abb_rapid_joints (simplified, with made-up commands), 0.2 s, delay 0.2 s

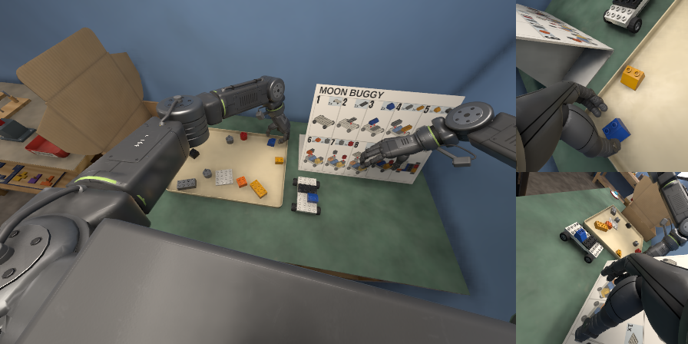R joints 92 62 -107 87 130 -67 -84, 489 -283 129, 0 0 -100, -11 99 0, 80, tips 13 -7 104, 18 85 106, 3 85 106, -11 86 102, -23 83 88. L joints 75 11 -87 48 95 -72 -63, 601 60 53, 3 33 -94, 9 94 33, 42, tips 13 -12 104, 20 -67 105, 5 -67 105, -9 -33 55, -18 -33 50. Torso joints 723. Camera 121 14 577, 50 12 -86, 23 -97 0
T_ROB_R: MoveAbsJ [92.2,61.7,-106.6,86.8,129.8,-67.3,-84.4], v10, fine, tool0;
T_ROB_R: g_MoveTo 79.8;
T_ROB_R: Set_thumb [13.1,-7.1,104.3];
T_ROB_R: Set_index [17.7,85.3,105.5];
T_ROB_R: Set_middle [3.2,85.3,105.7];
T_ROB_R: Set_ring [-10.7,85.8,102.2];
T_ROB_R: Set_little [-22.8,83.1,88.3];
T_ROB_L: MoveAbsJ [75.5,11.4,-87.1,47.8,95.3,-71.5,-62.7], v10, fine, tool0;
T_ROB_L: g_MoveTo 42.4;
T_ROB_L: Set_thumb [12.8,-11.6,104.2];
T_ROB_L: Set_index [19.5,-66.7,105.3];
T_ROB_L: Set_middle [5.0,-66.6,105.2];
T_ROB_L: Set_ring [-8.5,-33.4,55.1];
T_ROB_L: Set_little [-18.1,-32.6,49.6];
Set_torso [722.6];

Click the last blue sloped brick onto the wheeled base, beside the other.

T_ROB_R: g_MoveTo 80.0;
T_ROB_R: Set_thumb [13.1,-7.3,104.6];
T_ROB_R: Set_index [17.7,86.0,105.5];
T_ROB_R: Set_middle [3.2,85.5,105.7];
T_ROB_R: Set_ring [-10.7,86.0,102.2];
T_ROB_R: Set_little [-23.1,84.7,87.2];
T_ROB_L: MoveAbsJ [74.0,10.3,-87.1,45.4,94.8,-70.4,-64.2], v50, fine, tool0;
T_ROB_L: g_MoveTo 28.6;
T_ROB_L: Set_thumb [12.8,-18.9,104.3];
T_ROB_L: Set_index [19.5,-59.7,105.3];
T_ROB_L: Set_middle [5.0,-59.6,105.2];
T_ROB_L: Set_ring [-8.5,-33.4,55.3];
T_ROB_L: Set_little [-17.7,-32.5,49.0];
